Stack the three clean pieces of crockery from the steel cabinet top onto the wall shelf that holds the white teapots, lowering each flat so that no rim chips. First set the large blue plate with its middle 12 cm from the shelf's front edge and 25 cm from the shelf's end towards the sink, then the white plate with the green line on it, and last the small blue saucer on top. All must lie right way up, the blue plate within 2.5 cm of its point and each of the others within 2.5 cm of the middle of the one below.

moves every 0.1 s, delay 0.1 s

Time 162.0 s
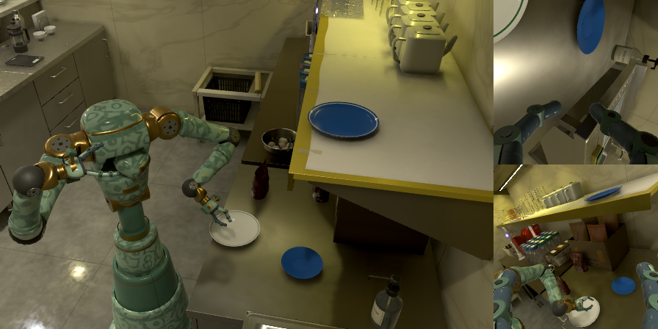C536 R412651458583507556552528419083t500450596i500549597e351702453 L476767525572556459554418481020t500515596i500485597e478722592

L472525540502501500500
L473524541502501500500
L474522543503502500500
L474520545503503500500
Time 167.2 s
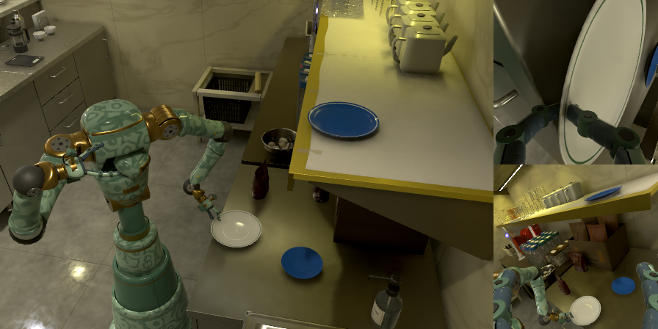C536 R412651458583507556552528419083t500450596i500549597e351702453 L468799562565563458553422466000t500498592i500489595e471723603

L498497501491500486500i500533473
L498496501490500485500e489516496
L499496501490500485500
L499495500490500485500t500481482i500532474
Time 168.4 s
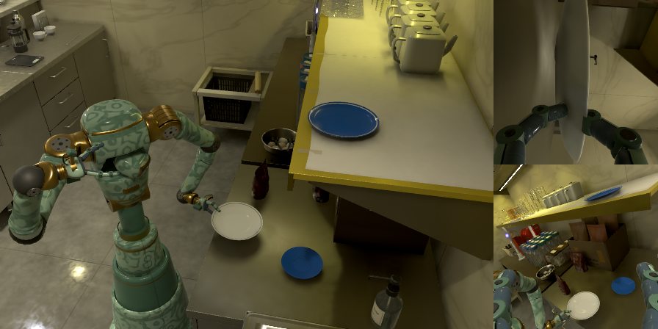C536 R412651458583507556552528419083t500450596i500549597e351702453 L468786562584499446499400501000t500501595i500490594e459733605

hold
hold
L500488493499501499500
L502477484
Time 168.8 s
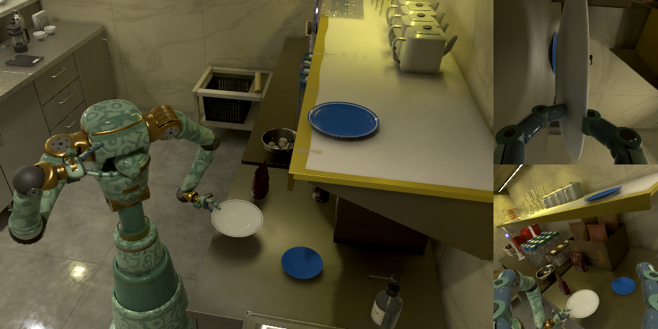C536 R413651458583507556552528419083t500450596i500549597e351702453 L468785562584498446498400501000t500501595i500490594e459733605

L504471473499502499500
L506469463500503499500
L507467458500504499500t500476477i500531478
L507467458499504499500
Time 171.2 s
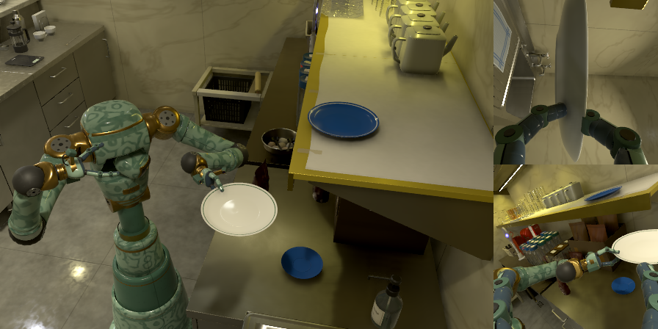C536 R412651458583507556552528419083t500450596i500549597e351702453 L477687476555494417496400505000t500500594i500489594e486718558

L499446511
L503448516498499499500t500476475
L510451522498497499500
L517455526498495499500
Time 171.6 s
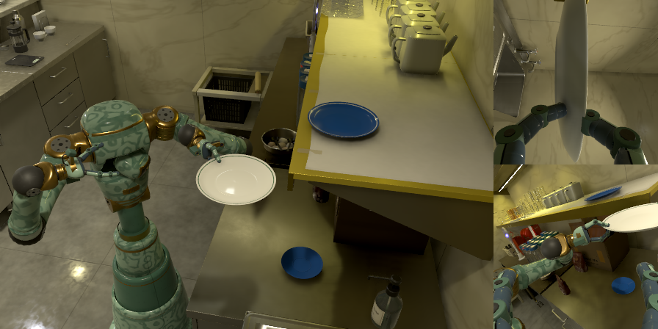C536 R412651458583507556552528419083t500450596i500549597e351702453 L477665479554493416496400506000t500500594i500489594e489705551

L526462528499493499500
L533469528499491500500
L539476527499490500500
L543482526500490500500
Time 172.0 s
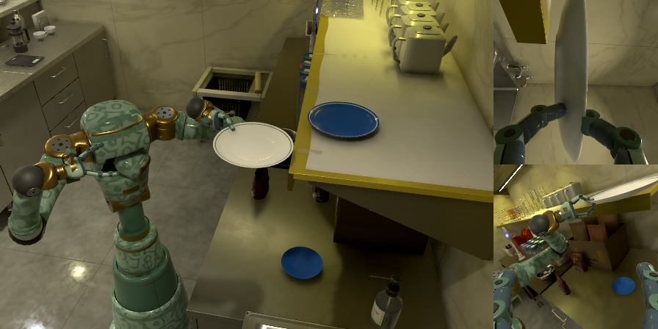C536 R412651458583507556552528419083t500450596i500549597e351702453 L488648491562492422495400506000t500500594i500489594e492695558

L545486525501489500500t500476475i500530481
L546489524500489501500
L546491524500490501500
L546493525500490500500
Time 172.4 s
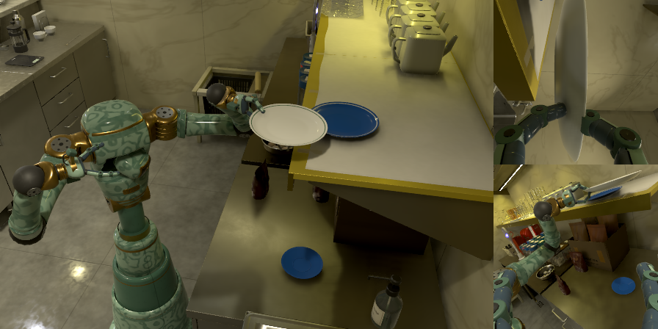C536 R413651458583507556552528419083t500450596i500549597e351702453 L508642501574494433496400504000t500500594i500489594e493692568

L545495526500490500500
L545497526500490500500
L544499524500490500500
L541500522500491499500
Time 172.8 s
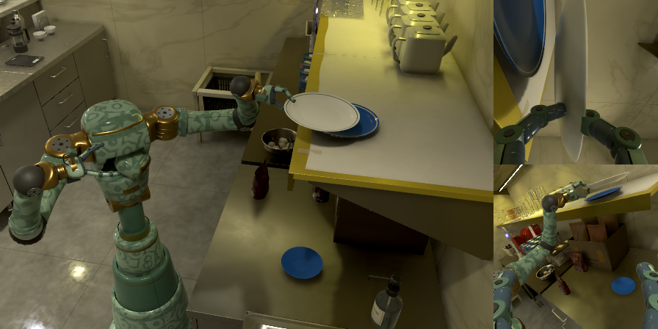C536 R413651458583507556552528419083t500450596i500549597e351702453 L529641512583496444497400502000t500500594i500489594e492691576

L532501518500494499500
L522501514499496499500t500476474
L510500508499497499500
hold
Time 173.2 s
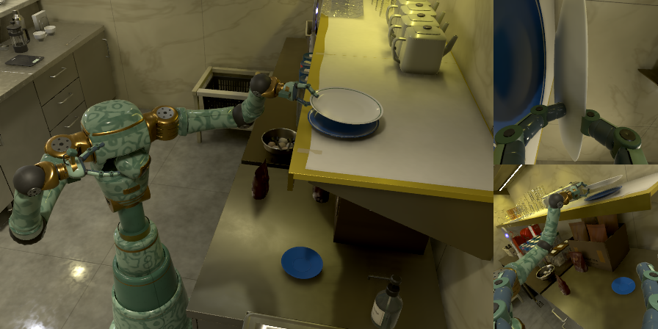C536 R413651458583507556552528419083t500450596i500549597e351702453 L545642520588497453497400501000t500500594i500489594e492691579

L498498500
hold
L498500501
L498505502501500502500
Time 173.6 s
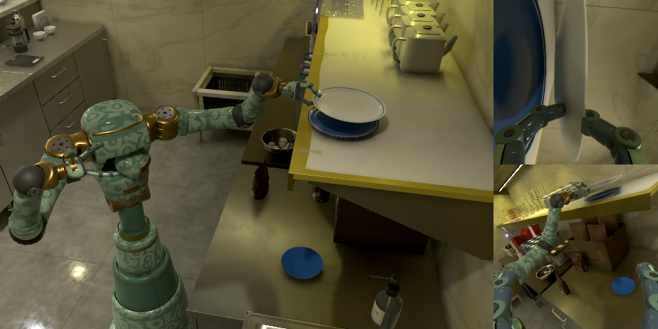C536 R413651458583507556552528419083t500450596i500549597e351702453 L546642521589497454497400502000t500500594i500489594e492691579

L498510504502500504500
L497508503503500505500
L497504502503500505500
L498501500503501505500
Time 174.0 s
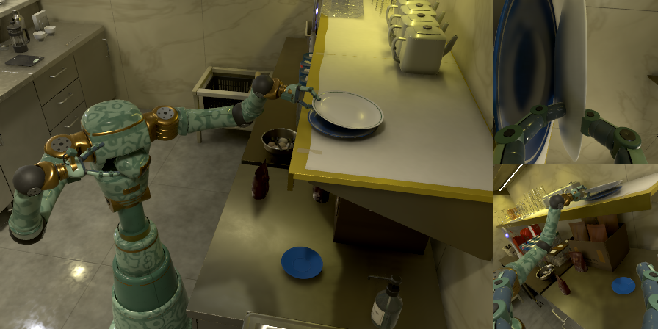C536 R413651458583507556552528419083t500450596i500549597e351702453 L546646522589504454503400498000t500500594i500489594e491691581

L498500500503500505500
L498500500502500505500
L498500501502500505500
L498500501503500506500
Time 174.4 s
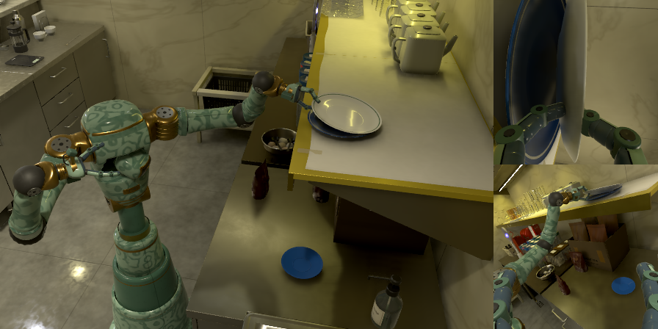C536 R413651458583507556552528419083t500450596i500549597e351702453 L546647522588514454512401494000t500500594i500489594e492689578

L498499500503500506500
L499499500504500507500
L499500500505500509500
L499500500505500510500
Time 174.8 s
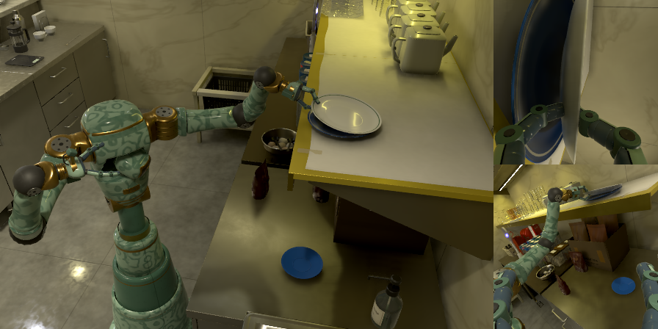C536 R413651458583507556552528419083t500450596i500549597e351702453 L546647522586525455522403488000t500498593i500489595e492687574

L499500500505500511500
L499500500506500511500
L499500500506500512500t500480478i500533479
L499500500506500512500
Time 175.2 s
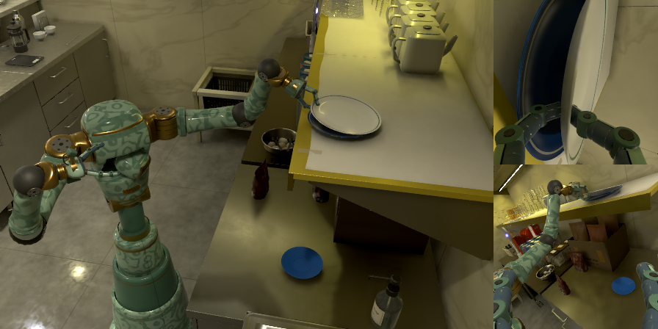C536 R413651458583507556552528419083t500450596i500549597e351702453 L546648521580543458538410480000t500496591i500488595e493683568

L499499500506500511500
L498499501505500508500t500481481i500534477
L498499501503500506500e498489494
hold
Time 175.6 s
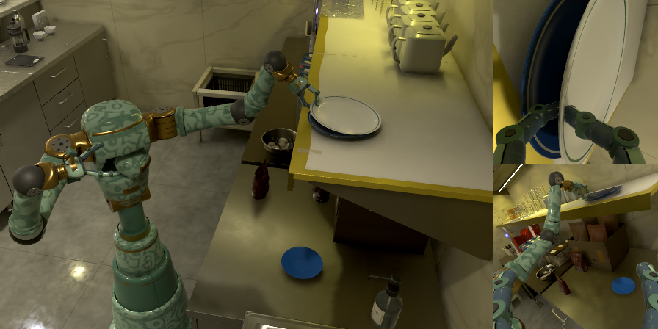C536 R413651458583507556552528419083t500450596i500549597e351702453 L546649521572559463552419472000t500495590i500488596e492677562

Li500535475
L498499500500500500500
hold
hold
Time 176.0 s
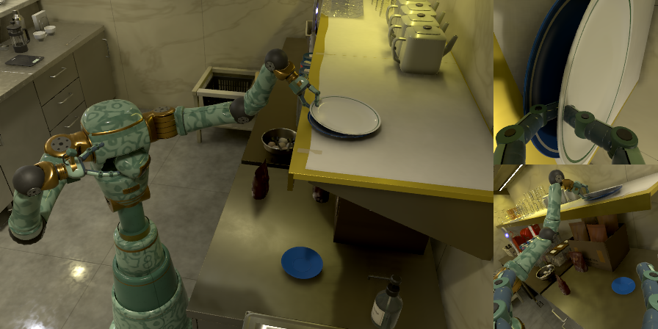C536 R413651458583507556552528419083t500450596i500549597e351702453 L546649521570562464555421471000t500495591i500488596e491675562

Lt500483482i500535474
hold
L498498502
hold
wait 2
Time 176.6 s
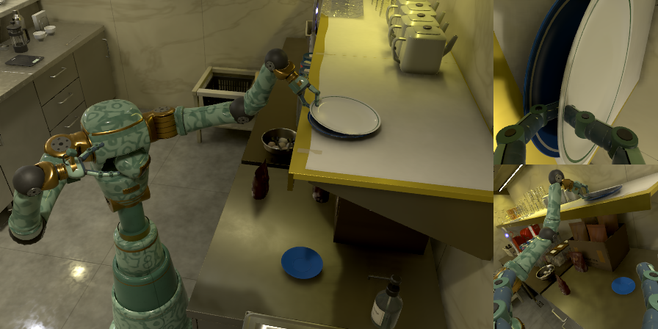C536 R413651458583507556552528419083t500450596i500549597e351702453 L546649521570562464555421471000t500495591i500488596e491675562

L498499501t500490492i500521490
Lt500499500i500501500
Lt500502500i500498500
Lt500504500i500497500
Lt500512502i500497500
Lt500514504i500498500
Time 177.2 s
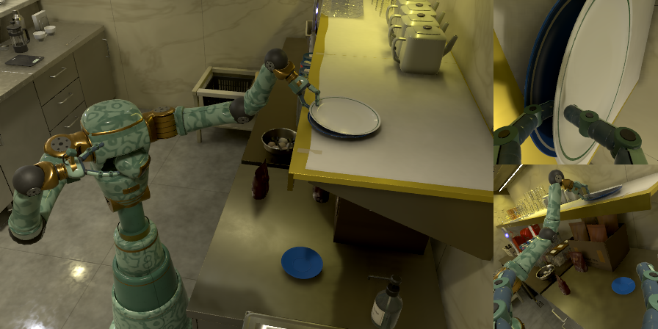C536 R413651458583507556552528419083t500450596i500549597e351702453 L546649521570562464555421472006t500498591i500482597e491675562

Lt500513504
Lt500509502i500501499
L496499502501500501500t500505501
L493498503501500502500t500503501
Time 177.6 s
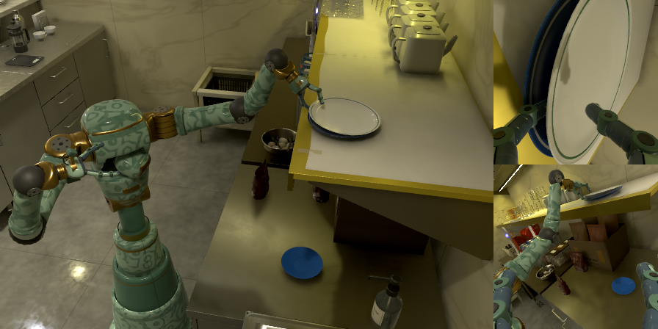C536 R413651458583507556552528419083t500450596i500549597e351702453 L546649522570562464555421471024t500513596i500479597e491675562

L490498504501500502500i500503499e499497505
L489498505i500504499e500497508
L488499507i500505499e500502510
L487500507499500499500i500505499e501504510
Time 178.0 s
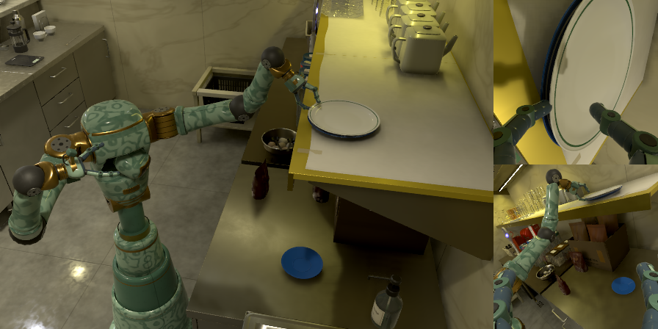C536 R413651458583507556552528419083t500450596i500549597e351702453 L542649523568564465557423470026t500515596i500479597e491674564

L484500508498500496500i500504500e501507516
L478499509497500494500i500504501e500509522
L471503501496501493500
L466510483496502493500
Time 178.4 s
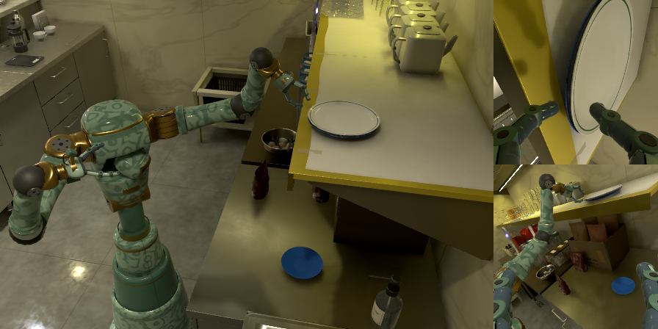C536 R413651458583507556552528419083t500450596i500549597e351702453 L535649526572558462551418473021t500515597i500484597e492677572

L466519469497503494500i500501500
L470528465498501496500
L475535468499499498500
L480541472500498500500
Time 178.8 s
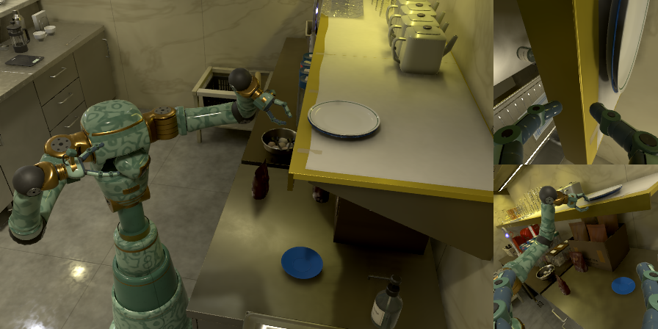C536 R413651458583507556552528419083t500450596i500549597e351702453 L522659513576551459544414476020t500515597i500485597e492683574

L486546476500496502500
L490549479500495503500
L494551482501496503500
L496552486501496502500
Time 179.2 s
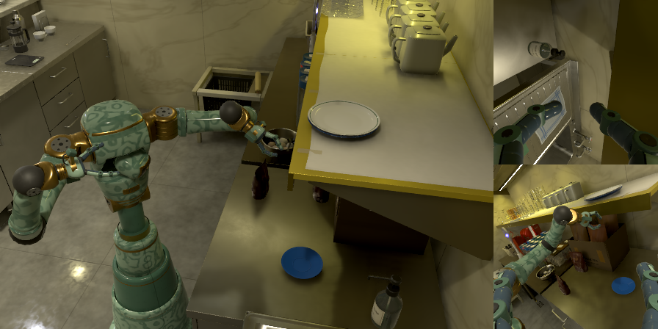C536 R412651458583507556552528419083t500450596i500549597e351702453 L516680503577553463548415478020t500515597i500485597e493690572

L497553489500496502500
L498554492500497502500
L498554494501497501500
L499554497501497501500
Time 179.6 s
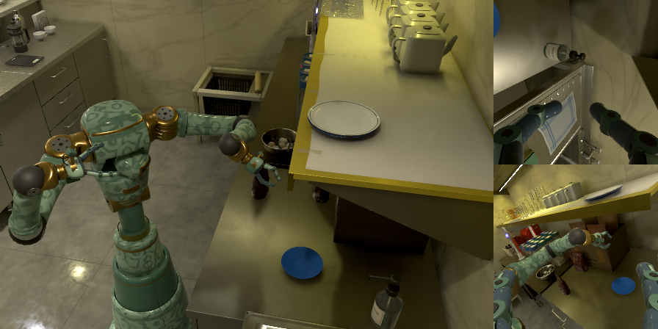C536 R412651458583507556552528419083t500450596i500549597e351702453 L516704498577555468552417480020t500515597i500485597e492697571

L499555500500498501500
L499555502500499501500
L499554504
L500554507
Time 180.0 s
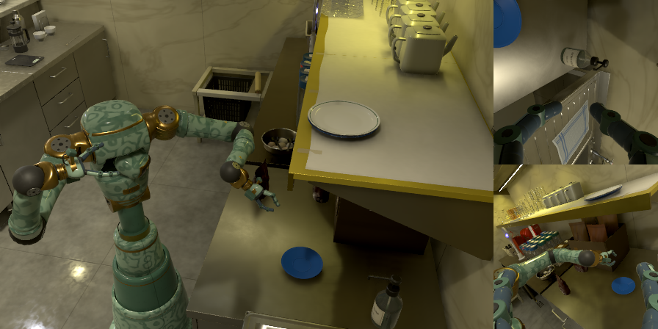C536 R412651458583507556552528419083t500450596i500549597e351702453 L516728498577556470553417481020t500515597i500485597e491705573

L500554510
L500553512500501500500
L500552515500503501500
L500551517501504501500
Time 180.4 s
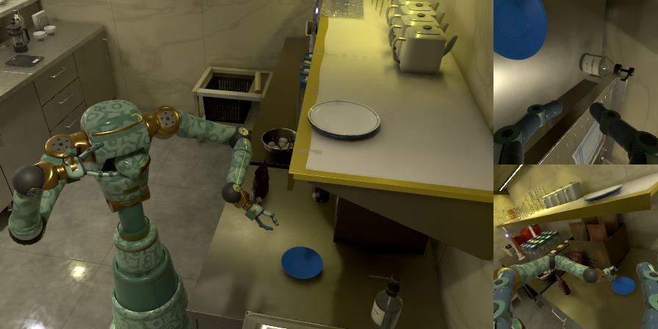C536 R412651458583507556552528419083t500450596i500549597e351702453 L516752502577557469553418480020t500515597i500485597e488712576

L501551521501504501500
L502550524501505501500
L503547527501507502500
L503543530502508502500
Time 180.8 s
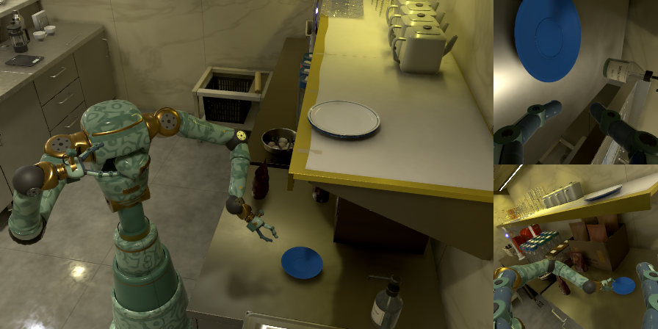C536 R412651458583507556552528419083t500450596i500549597e351702453 L517774511573559465553419475020t500515597i500485597e485717580

L505537528502507502500
L506529520501506502500
L505518510501504501500
L502507504
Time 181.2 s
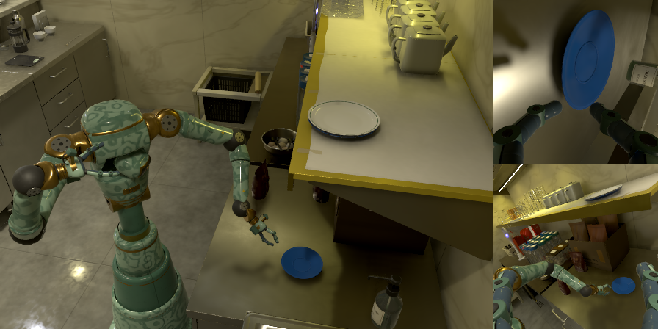C536 R413651458583507556552528419083t500450596i500549597e351702453 L520789521567562459553421468020t500515597i500485597e483719584

L500501501
hold
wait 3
L500498499
hold
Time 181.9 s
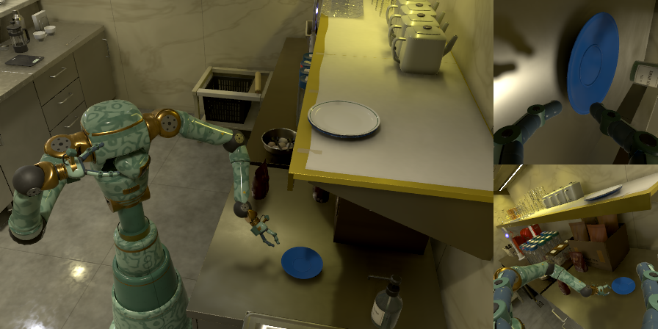C536 R413651458583507556552528419083t500450596i500549597e351702453 L520790521567562459552421467020t500515597i500485597e483720584

hold
hold
L505506499500500502500t500502500i500498500
L510514497501500503500
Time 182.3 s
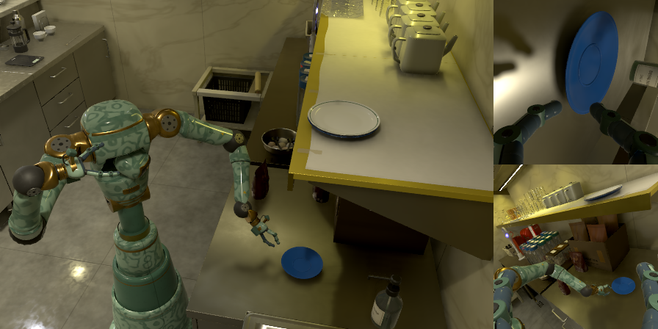C536 R412651458583507556552528419083t500450596i500549597e351702453 L521790521567562459553422467020t500515597i500485597e483720584

L513516495502500503500i500498500
L515516495502500503500
L515512494502500502500
L513507494501500501500
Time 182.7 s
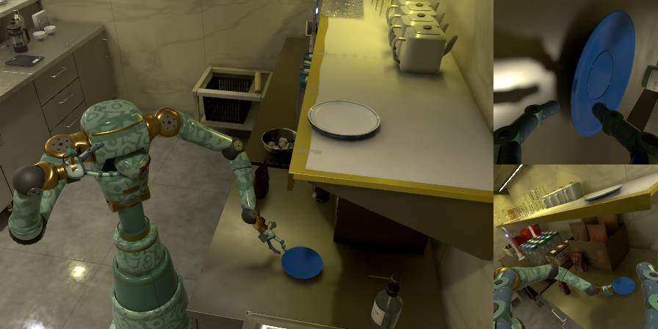C536 R413651458583507556552528419083t500450596i500549597e351702453 L527798518564566461556425465024t500517597i500483597e482724578

L511503494
L509501494
L508500495
L506499496
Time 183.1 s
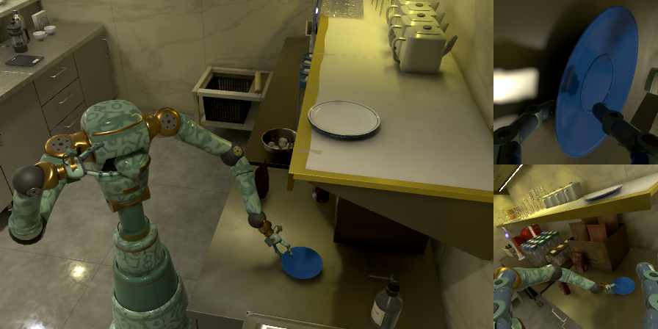C536 R412651458583507556552528419083t500450596i500549597e351702453 L532799515563567461557426465024t500517597i500483597e481727572

L503499499
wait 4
L499499501
hold
hold
Lt500495500i500505500
hold
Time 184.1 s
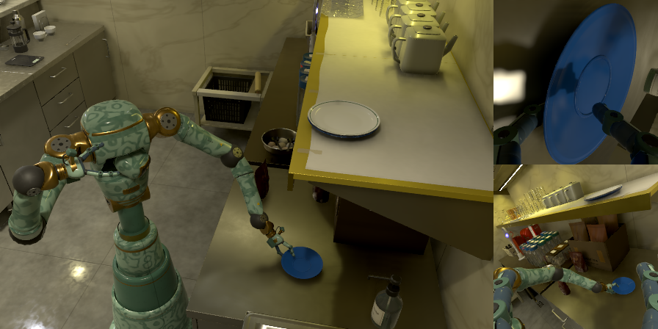C536 R412651458583507556552528419083t500450596i500549597e351702453 L534799514564567461557425465024t500517597i500483597e481727570

Lt500495500i500505500
L499499501t500494500i500500499
Lt500495500
Lt500495500
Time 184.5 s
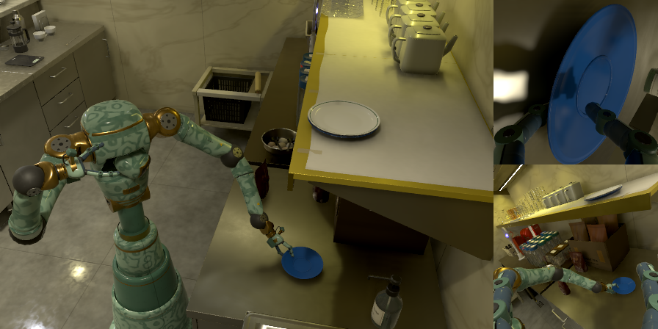C536 R413651458583507556552528419083t500450596i500549597e351702453 L534800515564567461557426465016t500511597i500485597e481727570

Lt500495500
Lt500495500
Li500501500
Lt500492496i500513496
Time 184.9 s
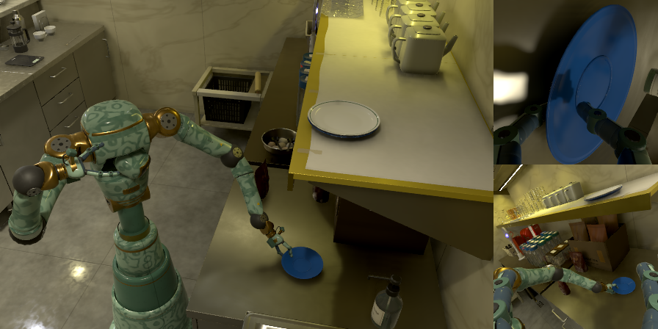C536 R413651458583507556552528419083t500450596i500549597e351702453 L534800515564567461557425465011t500505597i500484597e481727570

Lt500484489i500527487
Lt500478481i500536474
Lt500480482
Lt500480483i500531474
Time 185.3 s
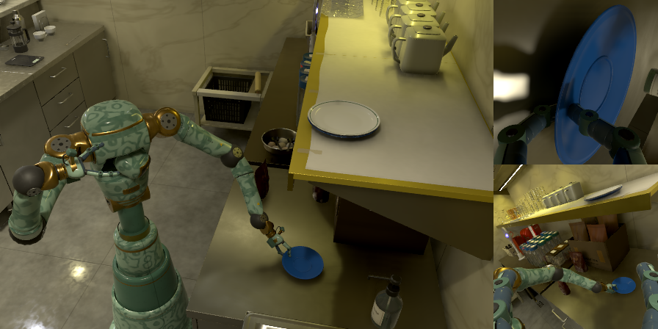C536 R413651458583507556552528419083t500450596i500549597e351702453 L534800515564567461557426465000t500498593i500491595e481727570

L498499501499500499500t500481485
L498499501498500496500i500532474
L498498501496500493500t500482485
L498498501493500489500
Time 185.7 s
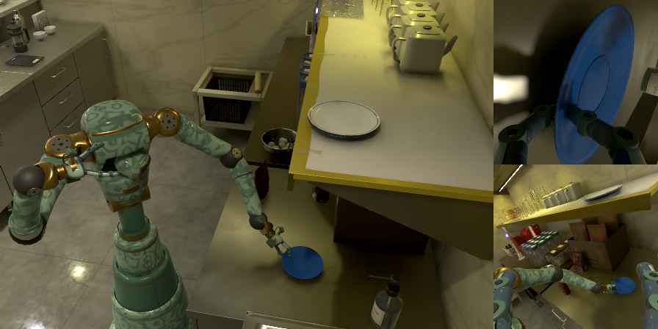C536 R413651458583507556552528419083t500450596i500549597e351702453 L533800515566563460554423467000t500498593i500491595e481728571

L498497502492500487500
L498496502492500486500
L499495502491500485500
L498494501491500485500
